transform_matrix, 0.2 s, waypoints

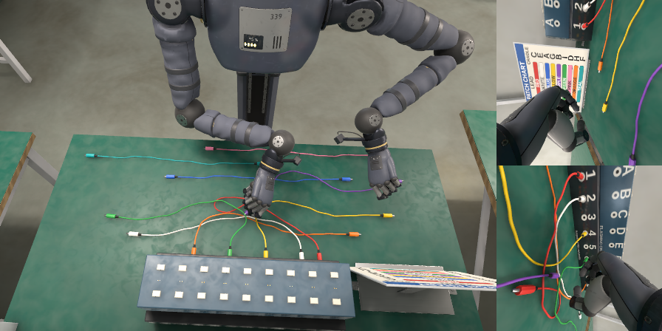R 431 -36 865, 15 -68 -72, 97 23 -1, 11, tips 18 29 107, 17 66 108, 6 44 74, -10 40 66, -22 39 60. L 386 389 909, 20 67 -72, -96 28 0, 9, tips 18 -30 106, 17 -65 108, 7 -43 74, -10 -41 66, -21 -39 60. Base. Camera 791 -37 1760, -49 1 -87, -2 100 2
right matrix: -0.168 0.974 0.155 0.431 0.701 0.228 -0.676 -0.036 -0.693 -0.005 -0.721 0.865; gripper: 0.011; thumb: 0.018 0.029 0.107; index: 0.017 0.066 0.108; middle: 0.006 0.044 0.074; ring: -0.010 0.040 0.066; little: -0.022 0.039 0.060
left matrix: -0.204 -0.959 0.197 0.386 -0.690 0.284 0.665 0.389 -0.694 -0.001 -0.720 0.909; gripper: 0.009; thumb: 0.018 -0.030 0.106; index: 0.017 -0.065 0.108; middle: 0.007 -0.043 0.074; ring: -0.010 -0.041 0.066; little: -0.021 -0.039 0.060
base: 0.000 0.000 0.000

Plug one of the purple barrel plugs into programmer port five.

right matrix: -0.167 0.974 0.154 0.432 0.698 0.227 -0.679 -0.040 -0.696 -0.006 -0.718 0.872; thumb: 0.018 0.028 0.107; index: 0.017 0.065 0.108; middle: 0.006 0.044 0.075; little: -0.021 0.039 0.059
left matrix: -0.204 -0.959 0.197 0.386 -0.691 0.284 0.665 0.389 -0.694 -0.001 -0.720 0.908; thumb: 0.019 -0.030 0.107; index: 0.017 -0.064 0.108
